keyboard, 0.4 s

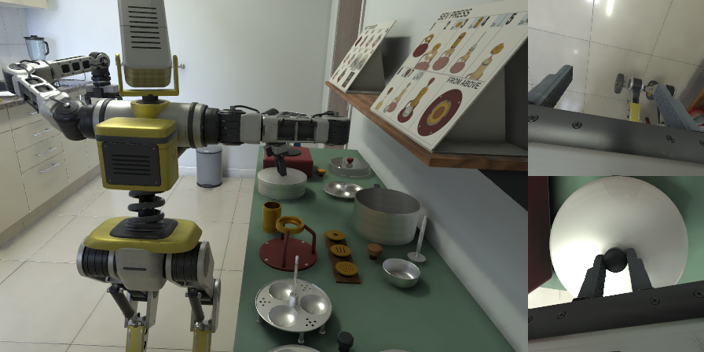R 85 453 1249, 25 96 9, 32 1 -95, 29. L -618 299 1391, 0 100 0, 100 0 -4, 110. Base. Camera 534, 1 36 93, 100 -4 0

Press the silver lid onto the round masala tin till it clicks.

R> f10 x28
